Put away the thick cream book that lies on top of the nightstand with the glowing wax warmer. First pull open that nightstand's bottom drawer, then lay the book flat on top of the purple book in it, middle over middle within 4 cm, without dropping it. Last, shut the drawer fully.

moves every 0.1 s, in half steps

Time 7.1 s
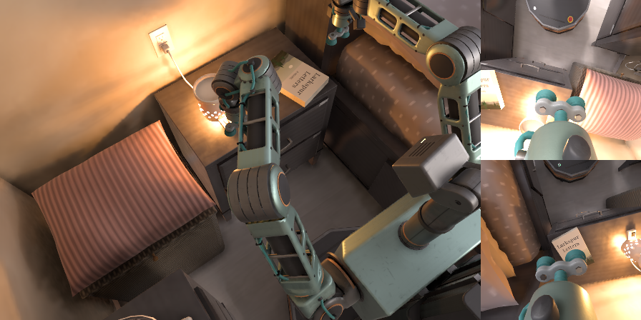C562 R556705455500600500417500445040e601652384 L480706380500600500417500445040e496650309

hold
R499506502500506500500 L502514501503498500500
R498518506497514500500 L503538505509494502500e454510477
R494530511496522502500 L505566509516490503500e427520468
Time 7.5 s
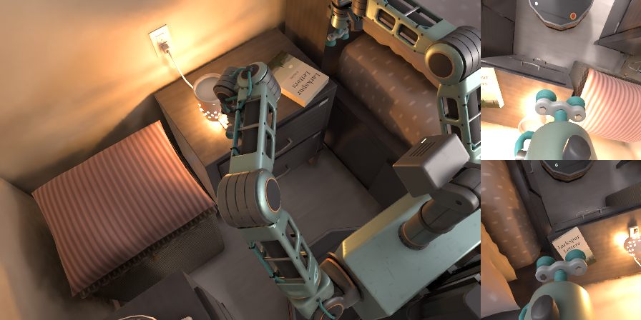C562 R556708455500600498413499451040e601653385 L481711381499600504418502442040e491651307

R492540516496530502500 L507586514523486501500
R492548519494534501500 L510598516526484500500
R491552521494536501500 L510602516527482502500
R492554522496536502500 L513602516527482502500
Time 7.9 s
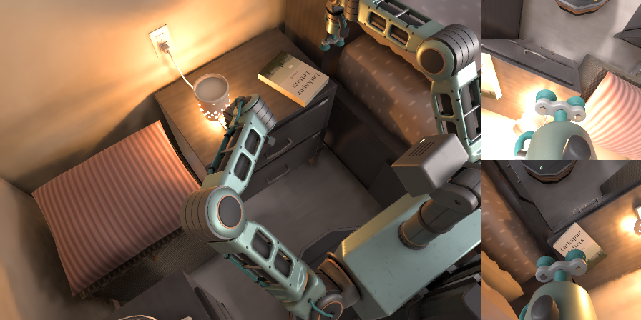C562 R554718460499600495403497474040e600658392 L483732384496598521426511434040e474660303

R493552520496536502500 L514602514528482500500
R493552520496536502500 L511604515528482500500
R492554522496536502500 L511604515528480500500
R491556524496536502500 L511604515529480503500e469554534
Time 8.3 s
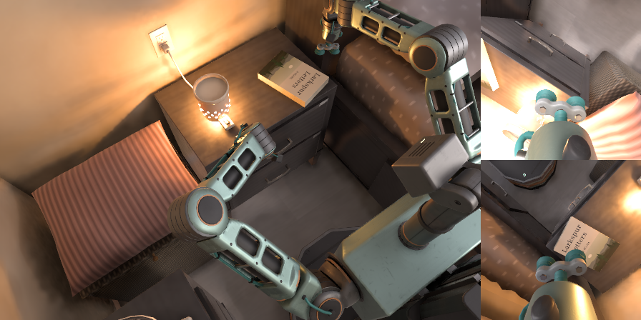C562 R552730464496600492400496501040e599664399 L485755387490591539436524427040e465669307

R491558521496536502500 L511604515529482503500
R489560522496534502500 L511604515530482502500
R488560521495534503500 L511604515530482502500
R488560521496536502500 L511606515530482502500
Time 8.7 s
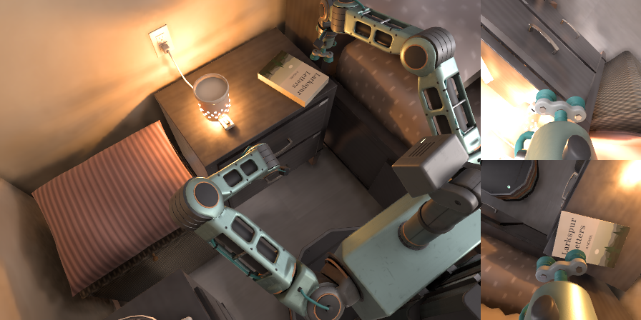C562 R550743469492599490404495528040e598672407 L488777391482581555445538426040e461682318

R488562521496536502500 L511606515531480503500e495592569
R486562523496536502500 L511606512533480501500e499602567
R486562523496536502500 L511606512533482501500e506608562
R488558521496536502500 L510604513531482503500e511616556
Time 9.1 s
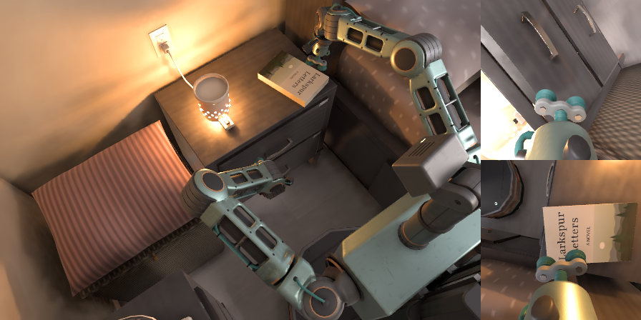C562 R547756474489599489415496553040e597683413 L490799394472566569455554429040e461703332

R489554519496536502500 L510604513531482503500e517620551
R490550515496536502500 L510606513533484501500e528610547
R491546511496534502500 L508608512531486503500e545602546
R494536508496532502500 L505606512531486503500e567594553
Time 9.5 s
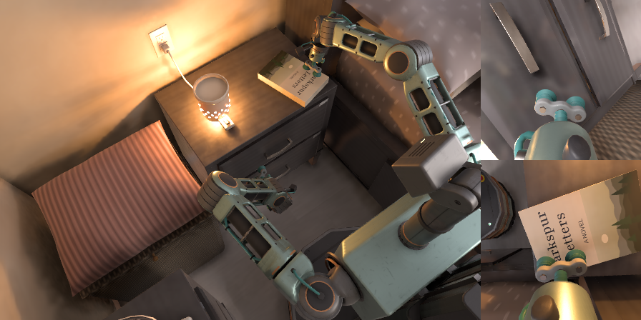C562 R545767477485598489432498573040e596692418 L491822397462549578462569438040e467727342

R493528505497528503500 L507606514531486503500e579598552
R496522502499522502500 L507604516530488502500e585606539
R497514500497516500500 L507604516528490500500
R498508499498510499500 L505604519527490499500
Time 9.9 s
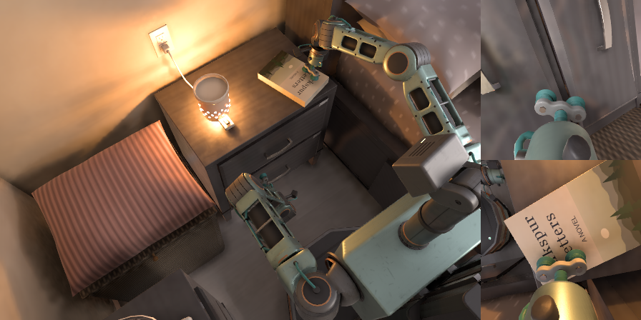C562 R544771477483598490444499583040e596696420 L492844401454531583466581451040e483749350

R498502499500504500500 L502604520524492499500
L501596521520494501500
L499582523516496500500
L498560522511496499500
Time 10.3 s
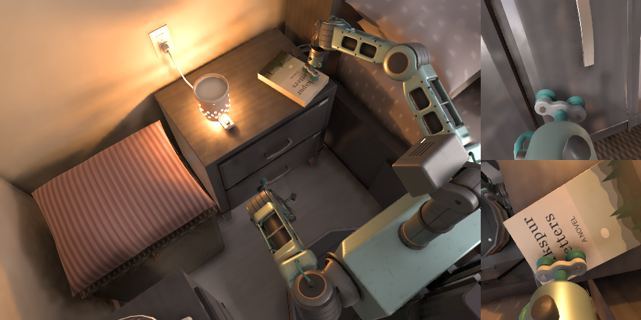C562 R544771477482598490445498583040e596696420 L492863406450519585468587462040e497773346

L495540522506498499500
R500500500 L494522516
L496508507
hold
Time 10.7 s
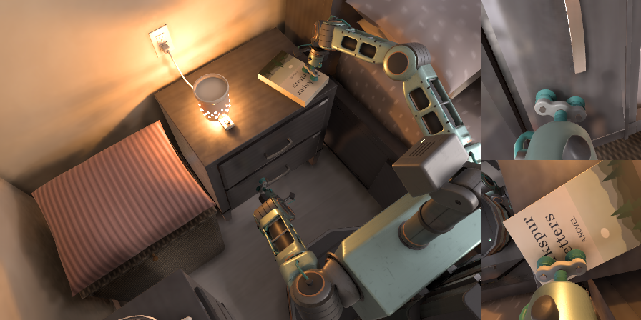C562 R544771477482598490444498583040e596696420 L491867408450518585469588463040e502781342

hold
L500500500500500500460
L499500504
L496502507
L495502509
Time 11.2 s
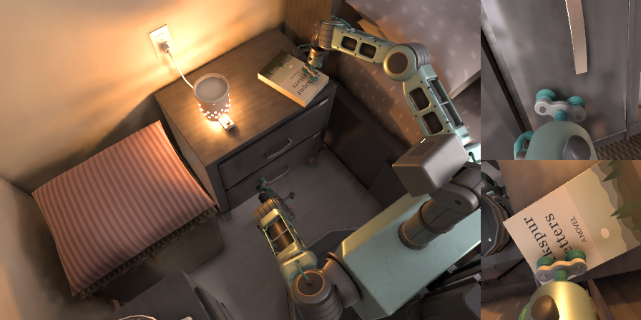C562 R544771477482598490444498583040e596696420 L490867409450518585469588463000e502781342

L495502509
L495502509
L496502507
L496502507
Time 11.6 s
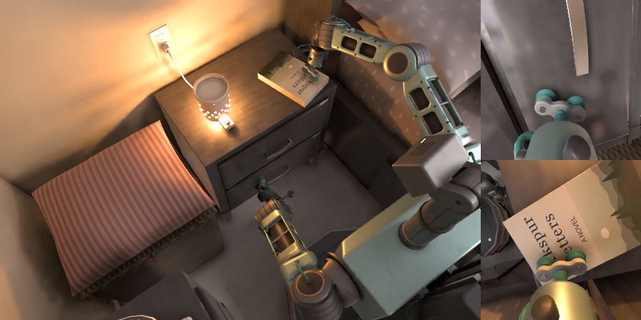C562 R544771477482598490444498583040e596696420 L489868411450518585469588463000e503782341

L495502509
L494500508
L494500508
L495500509
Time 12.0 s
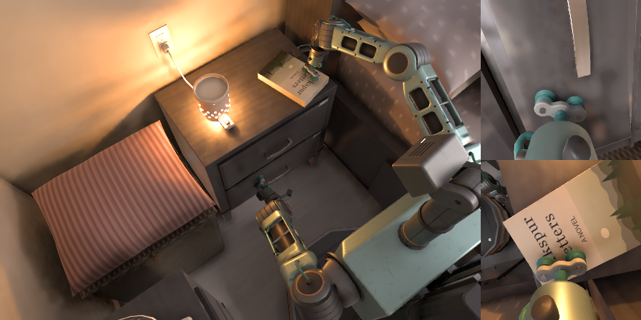C562 R544771477482598490444498583040e596696420 L488868413450518585469587463000e504783341

L495502509
L501496496
hold
hold
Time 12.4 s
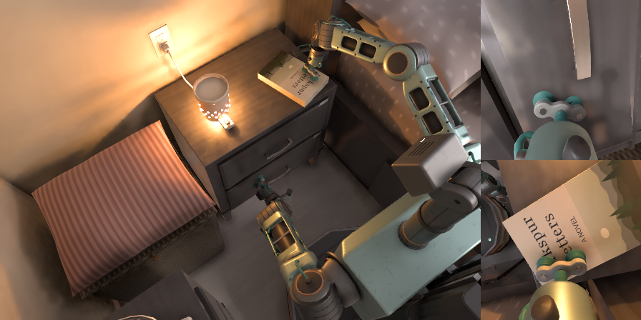C562 R544771477482598490444499583040e596696420 L488869413450517585469588463000e505784340

hold
hold
hold
L505496491
L510496482
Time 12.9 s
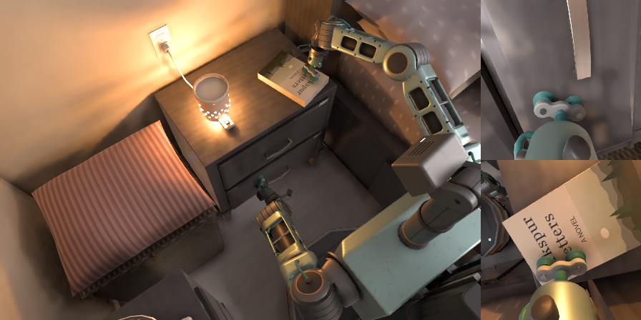C562 R543771477482598490444499583040e596696420 L489869412450517585469588463000e505784340

L524496462
L535496446
L546496429
L550496422
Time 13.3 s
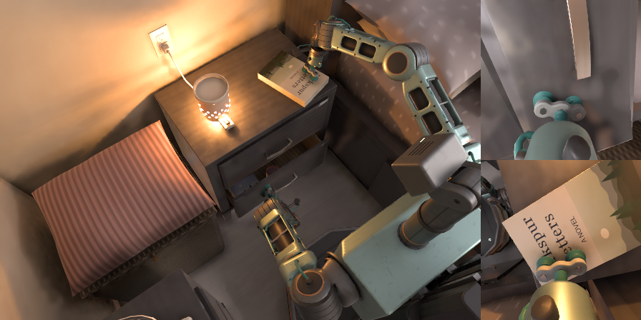C562 R543771477483598490444499583040e596696420 L497869400450518585469588463000e502781342

L553496417
L553496417
L553496417
L553496417
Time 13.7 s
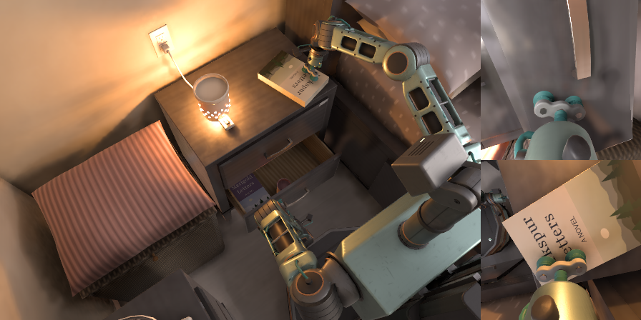C562 R543771477483598490444499583040e596696420 L509869382450517585469588463000e503782341

L553496417
L552496419
L545496431
L536496444
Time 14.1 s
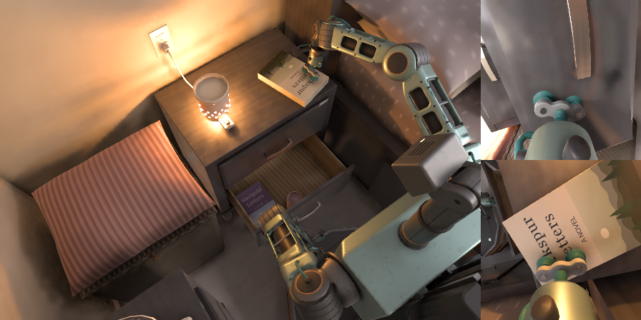C562 R544771477482598490444499583040e596696420 L519869366450517585469588463000e506786338

L525496461
L515496476
L507496488
hold
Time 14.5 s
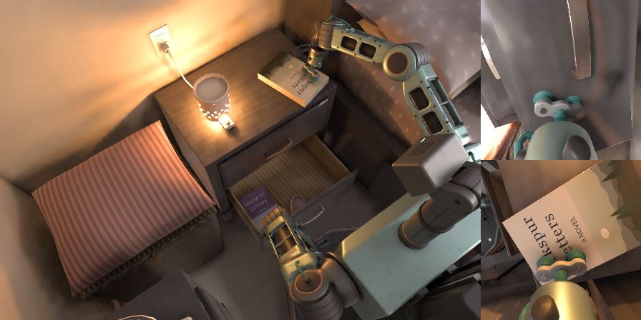C562 R544771477482598490444499583040e596696420 L522869362450517585469588463000e507788337

hold
R501500498500500500460
R500502500
R500506500
R500508500
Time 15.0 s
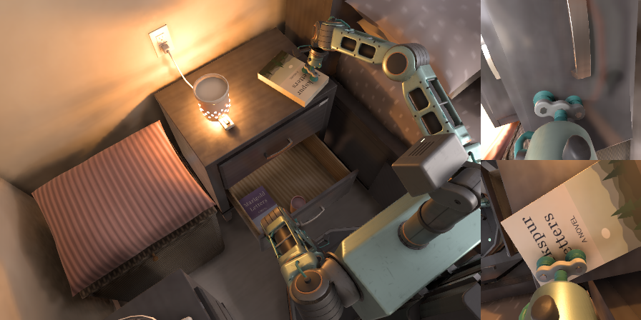C562 R544772477483598490444499583000e596696420 L522869362450517585469588463000e507788337

R502508501
R500506500
R500508497
R500508497
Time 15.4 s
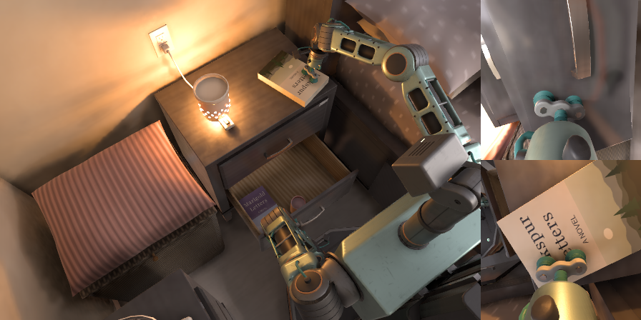C562 R543774477483598490444499583000e596697421 L522869362450517585469588463000e507788337

R498508499
R498508499
R498508499
R500510497
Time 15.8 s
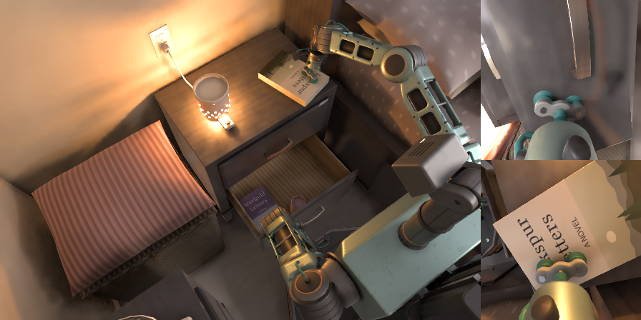C562 R543776477483598490444499583000e596699421 L522869362450517585468588463000e508788337

R500498500 L500500500500500500500
R503496500
hold
hold
hold
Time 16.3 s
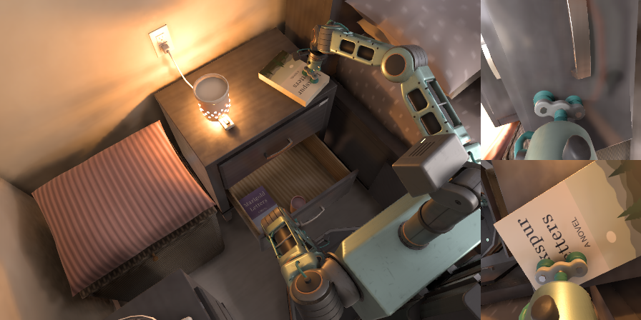C562 R543776477483598490444499583000e596698421 L522869362449517585468588464000e508788337

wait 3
R500494500
R500488500
R500478500
R499470502
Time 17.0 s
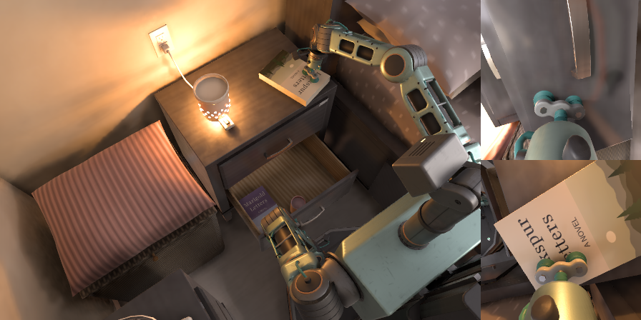C562 R543774477484598490444500583000e595697420 L522869362449517585468588464000e508788337

R499466502
R502462501501500506500
R502472501
R502488501499500507500
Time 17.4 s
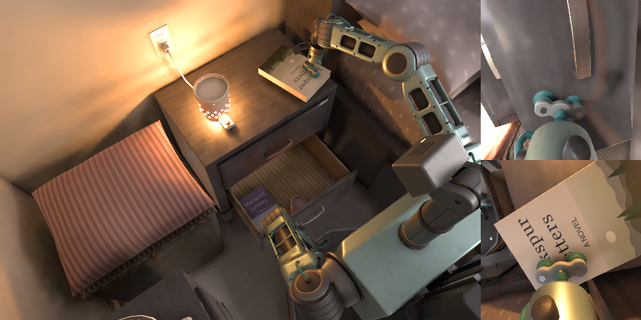C562 R543768477484598491444499583000e595694419 L522869362449517585468588464000e508788337

hold
hold
R505488475500504500500
R509480448503508497500
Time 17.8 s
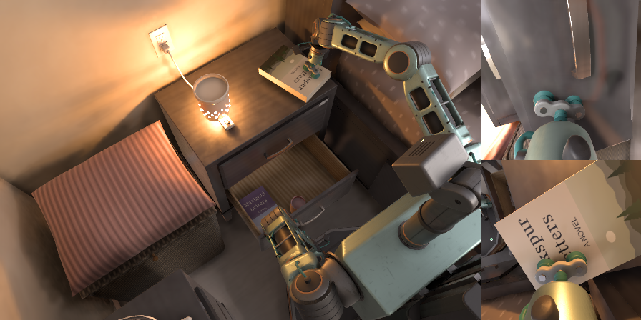C562 R544768475484598490445499584000e597693419 L522869362449517585468588464000e508788337

R510474420504508495500
R508476400503506497500
R504482392503502500500
R504486389503500503500
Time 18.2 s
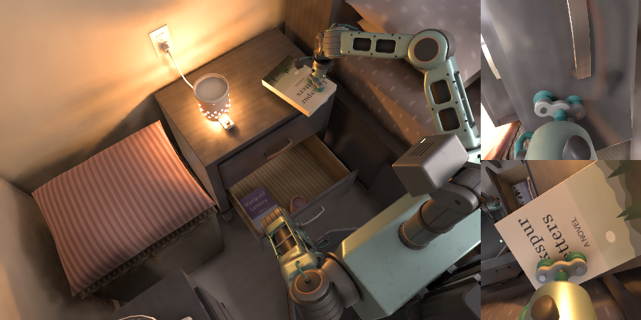C562 R546764456488599495450498586000e607679415 L522869362449517585468588464000e508788337

R504490389503500503500
R504494389503500503500
R506500390
R507506389499500504500
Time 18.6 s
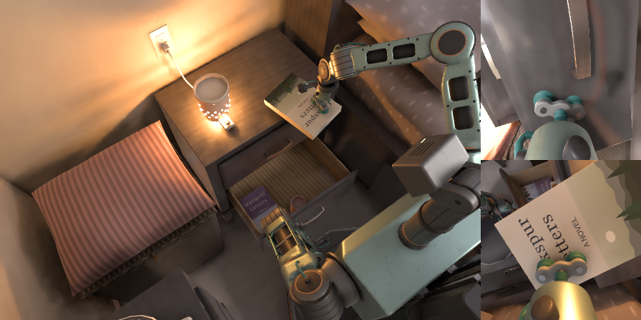C562 R547763432489599499450495586000e615672412 L522869362449517585468588464000e508788337

R508512390499500504500
R509518393
R509530396496502502500
R508542400493502502500
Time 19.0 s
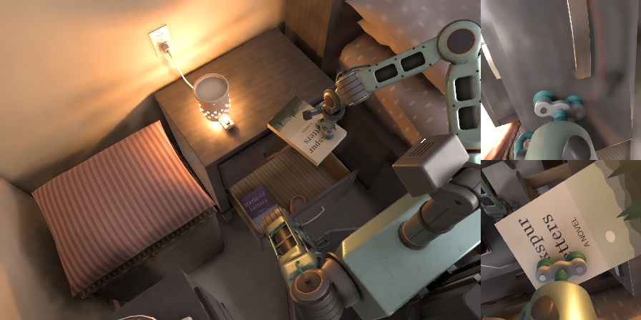C562 R549768409489599499451495587000e616670410 L522869362449517585468588464000e508788337

R507556407490504502500
R504566414489506501500
R498578428487508500500
R490586440484508500500
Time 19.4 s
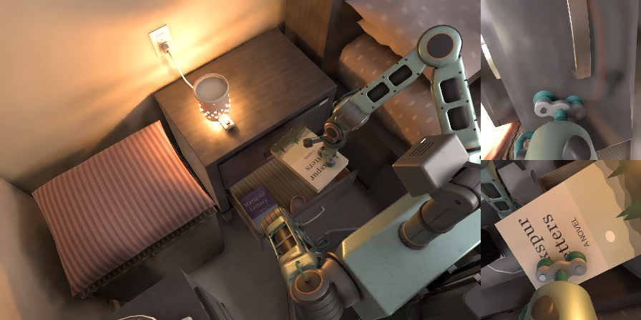C562 R550783390491599492455503589000e605677413 L522869362449517585468588464000e508788337

R484594453484510500500
R478596464486510498500
R471598473486510498500
R465600479486510498500e449600515
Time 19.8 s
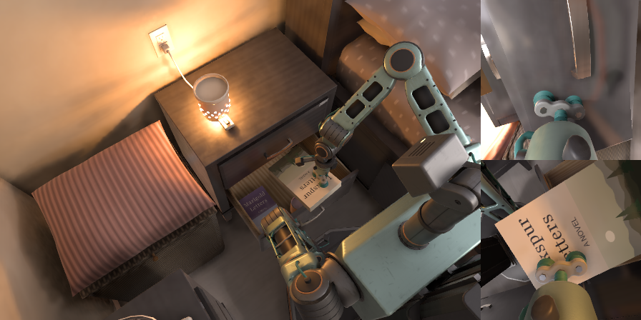C562 R545804381495598481462515591000e591695417 L522869362449517585468588464000e508788337

R460600485486510498500e451606509
R456596490489508501500e456600500
R453596494490508502500e457594493
R450590500492506504500e460586485
